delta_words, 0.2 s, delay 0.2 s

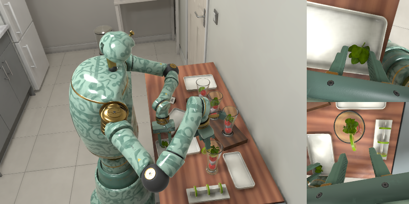R 147 843 743, 17 98 7, 35 1 -94, 44. L -20 1047 932, 4 95 -31, -100 1 -10, 38. Base. Camera 1083, -5 64 77, 100 8 0

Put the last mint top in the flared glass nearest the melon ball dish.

R right 0 L right 7 up 84 away 10 ccw 3 close 1
